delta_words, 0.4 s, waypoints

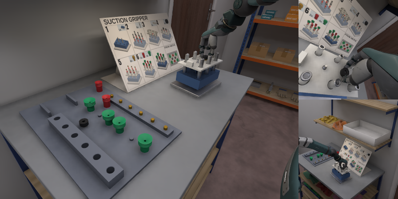R 257 230 733, 0 100 0, -38 0 92, 9, tips 9 29 125, 20 62 125, 7 44 70. Base. Camera 365, 3 54 84, 100 -5 0

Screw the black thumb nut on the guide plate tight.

R right 0 tipaway 0 open 3t506497500i495504500m500500499 B500500500
